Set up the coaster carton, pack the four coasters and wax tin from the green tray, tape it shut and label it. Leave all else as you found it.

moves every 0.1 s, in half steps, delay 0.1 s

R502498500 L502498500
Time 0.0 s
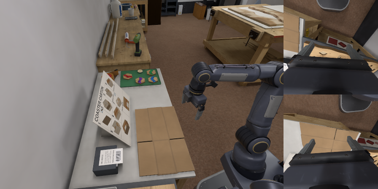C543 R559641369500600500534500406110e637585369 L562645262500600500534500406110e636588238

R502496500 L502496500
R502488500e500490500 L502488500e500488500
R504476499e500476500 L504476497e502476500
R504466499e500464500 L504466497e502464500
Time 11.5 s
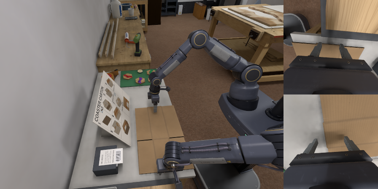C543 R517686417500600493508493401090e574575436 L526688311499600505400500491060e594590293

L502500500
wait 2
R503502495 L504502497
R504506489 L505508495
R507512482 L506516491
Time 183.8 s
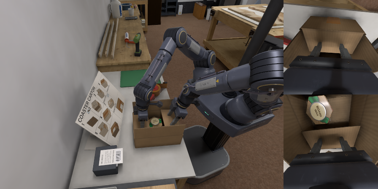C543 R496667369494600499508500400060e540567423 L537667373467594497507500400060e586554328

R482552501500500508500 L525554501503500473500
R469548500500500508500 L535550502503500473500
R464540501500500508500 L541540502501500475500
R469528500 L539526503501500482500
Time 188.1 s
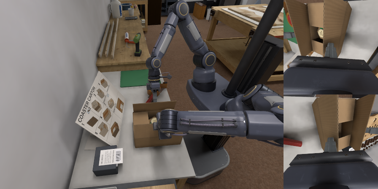C543 R516652391504588452507452412000e549549467 L519652351496588548507548413000e593576300

R506536454487500498500 L499534551514502501500e480540492
R505542464486500499500 L500538543514500501500e481548487
R505546475486500499500 L500540535514500501500
R503538485489500498500 L501534526512500500500
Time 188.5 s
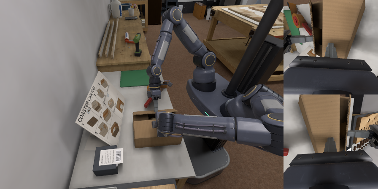C543 R517658381504582443506443418000e541556465 L519659361495582556506557418000e589583298

R503524493494500499500 L501522518508500499500
R503498504500500500500 L501498506502500500500
R501472516508500500500 L503470493494502501500
R499438539514500501500 L507436472488502500500
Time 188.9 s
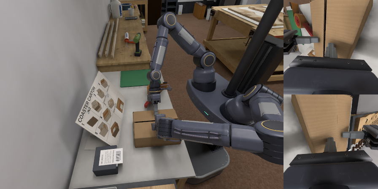C543 R517663379505579439506439421000e536561466 L518663363495579561507561421000e588588297

R499414561521504502515 L511414459482502501530
R505422580529518503500 L521424482474506513500
R512442593540532505530 L533448514464514523540
R517462599545540504500 L538470540460518528540
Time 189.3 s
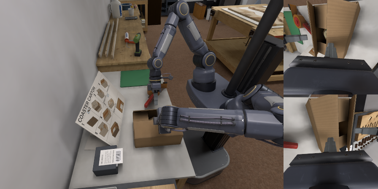C543 R517648391501588452502452412000e553546467 L521648357493587549502549413001e594573300

R516474597546544506536 L538482548459518530540e524426552
R514478597548544505500 L538486552459518530540
R517478592546542506513 L536486552463516529540
R516482572536534505500 L528490541472514522540
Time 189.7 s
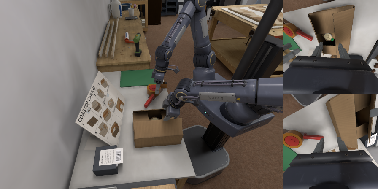C543 R521642411488598486474483405045e571537465 L529643367477595523482519404059e600556312

R509486549525524503500 L519492527480510514532
R505494526514512501500 L510496512489504508500
hold
R502498502
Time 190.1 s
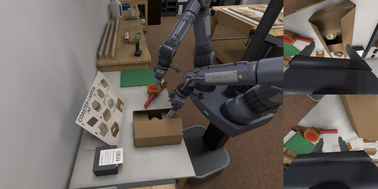C543 R523639422485599507457500410051e575535465 L533642374466594510473500404105e602548321

hold
hold
hold
R504500499
L502500500
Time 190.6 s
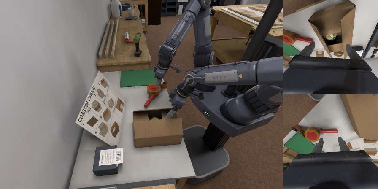C543 R523639423485599508457500410051e575535465 L533642373467594510473500404105e602548321

hold
hold
hold
R494494509503488493500
R483490519507474484500
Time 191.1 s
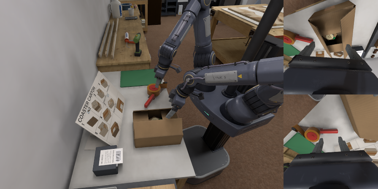C543 R523639423485599508458501409051e575535465 L533642373467594510473500404105e602548321

R469486532514456475500
R459480542516442466500e452518493
R454478547517436462500
R454480549519432462500
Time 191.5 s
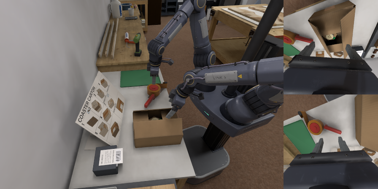C543 R515635430502599515495516401051e568537464 L533642373467594510473500404105e602548321

R458490547519430462500
R463506542517432460500
R473536531517434458500
R487566519515438461500
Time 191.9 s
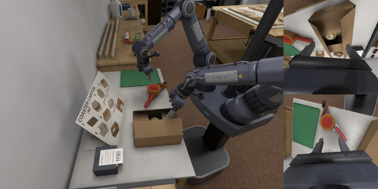C543 R506635440519592534549521416051e555544459 L533642373466594510474500404105e602548321

R505594503510448466500
R521608490505464473500
R531616482503472475500
R529608480502478479500
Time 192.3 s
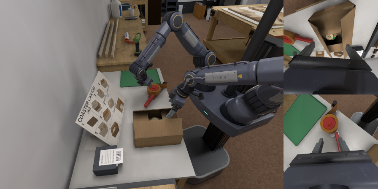C543 R507657440527583548579509440051e541556450 L533642373467594510473500404105e603548321

R523584483499484486500
R516556489498490490500
R509526496499494496500
hold
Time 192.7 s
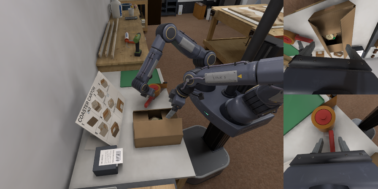C543 R512673437531580552586500449051e532567443 L533642373467594510473500404105e603548321

R502498500
hold
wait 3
R500498500
hold
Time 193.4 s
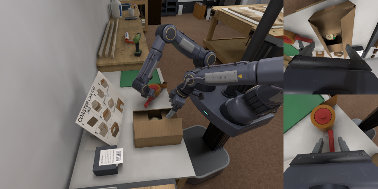C543 R512674436530580552586500449051e532568442 L533642373467594510473500404105e603548321

hold
hold
R503508504
R503520506
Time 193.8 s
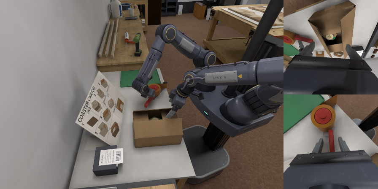C543 R512674436530580552586500449051e532568442 L533642373467594510473500404105e603548321

R505536507
R508548511500500500494
R511548514
R511540514500500500490
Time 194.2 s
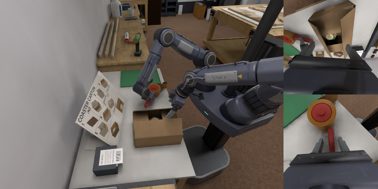C543 R513682438531580552586500449051e529572441 L533642373467594510473500404105e603548321

R508528511
R505516507
R503508506
hold
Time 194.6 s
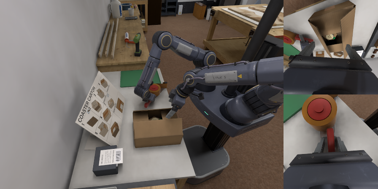C543 R514688440531580552586500449041e527576440 L533642373467594510473500404105e603548321

hold
R502498500500500500460
hold
hold
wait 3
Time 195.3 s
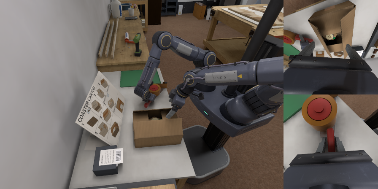C543 R514688440531580552586500449026e527576440 L533642373467594510473500404105e603548321

hold
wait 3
R502484500
R502466500
R500436502
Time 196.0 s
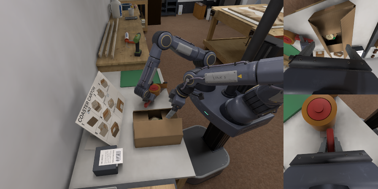C543 R514688440530580551586500449022e528575441 L533642373467594510473500404105e603548321

R499412504
R493394507
R488388512
R481384516
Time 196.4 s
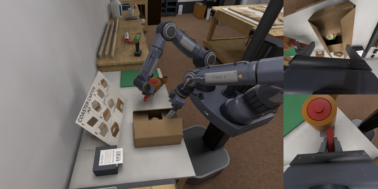C543 R513671441530581551586500449022e534564445 L533642373467594510473500404105e603548321

R479384518
R479382520
R479382520
R479384520
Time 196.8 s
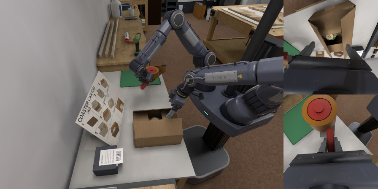C543 R508646445530580551586500449022e543553452 L533642373467594510473500404105e603548321

R481392518
R487418515
R492444510
R497472505
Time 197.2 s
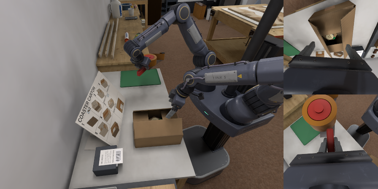C543 R504623449530580551586499449022e549548456 L533642373467594510473500404105e602548321

hold
hold
R502496502504500499500
hold
R502496500504500499500
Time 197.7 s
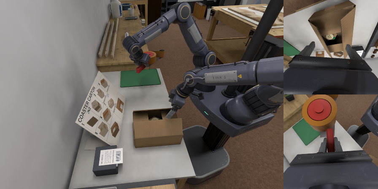C543 R503620449530580551586500449022e550548457 L533642373467594510473500404105e602548321

B500506497
B500516492
B500528486
R505494493504500499500 B500538481
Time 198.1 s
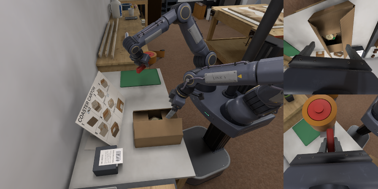C543 R504620449531580551586500448022e551548454 L533642372467594510472500404105e602548318

B500548476
R504496499 B501555472
B501561469
B501563468
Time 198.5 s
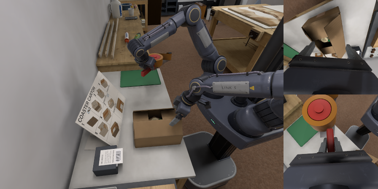C543 R514620438535580549582500442022e560548441 L537642360467594512466500406105e602548302

B501565467
B502565467
B502561469
B501556471
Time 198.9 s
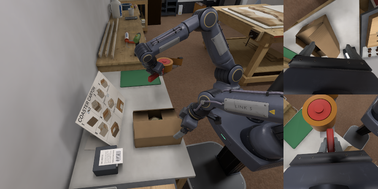C543 R525620422539580546576500435022e572548421 L541642342469594515457500410105e599548278

B500549475
B500539480
B500528486
B500518491
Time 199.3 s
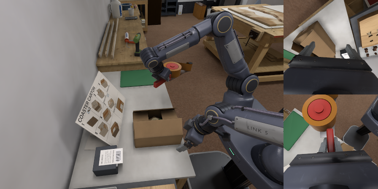C543 R533620409543580543570500429022e579548405 L542642328470594518450501414105e596548261

hold
hold
hold
hold
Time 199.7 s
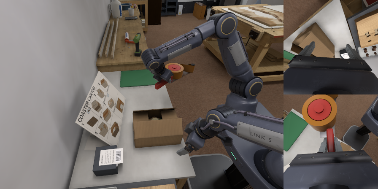C543 R534620407544580542569500428022e580548401 L542642326470594518448500414105e595548257

hold
R490492488493494503500 L499500518500496502500
R472486479480486512500 L494500544500492502500
R451478467465476521500 L486500578500488502500
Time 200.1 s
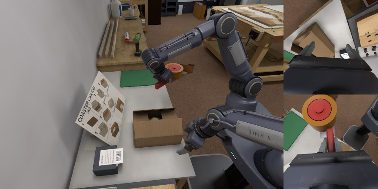C543 R533620406542581540570499429022e581548402 L542642327470594518449500414105e594548258

R436472453454470525500 L482500601501484504504
R428466444446466528500 L481500616503482506500
R428464442445464531500 L481502616503482506500e450524599
R428460440445464531500 L481504616501482506500e455530604
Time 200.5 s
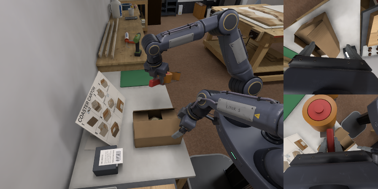C543 R519615397518597515585492448022e584546407 L538642348466593515459500409105e583551275

R430460440447466530500 L482508607501482504500e464532602
R429458438445466531500 L489530580503488504500
R429456438445464531500 L494554544503494504490
R433456437445464533500 L497562515
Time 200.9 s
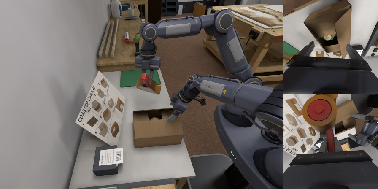C543 R503607384496596473597497476022e583549413 L534646371462592511471500404109e575557297

R433456437443464533500 L501562504500498500475
R438472442447468530500 L504556499
R443492448450470528500 L504552499500500500469
R465530464465480519500 L506542497
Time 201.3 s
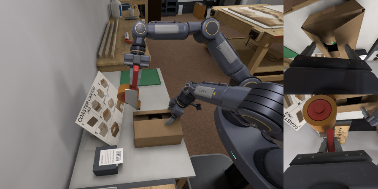C543 R488599371488574434599516500022e573560419 L533659374460591511473500404092e572562304

R484562481481490510500 L503534495500500500491
R498576490493496503500 L503528495
R503580495498498500500 L501520494e488516500
R506580497 L501514494500500498500
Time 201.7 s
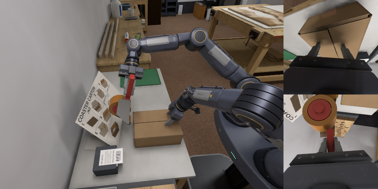C543 R482611366489560421596526507022e567570423 L533665374460591512472500404069e571565306

R506576499
R506556499500500500500
R504538499
R502516500
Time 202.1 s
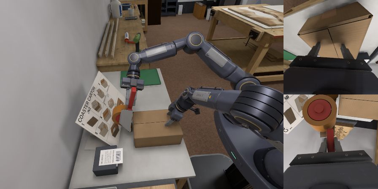C543 R483627366490560421597525507022e565576426 L533666374460591512472500404069e570566306

hold
hold
hold
R502496498498500502500
R506496497496502501500
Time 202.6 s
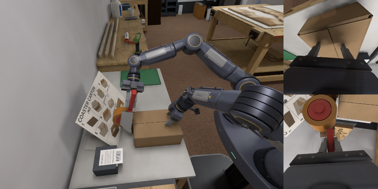C543 R483630366490560421597525507022e564577426 L533666374460591512472500404069e570566306

R511494496495502497500
R514494497497502493500
R516496499499502492500
R516498499500500490500 L501510494
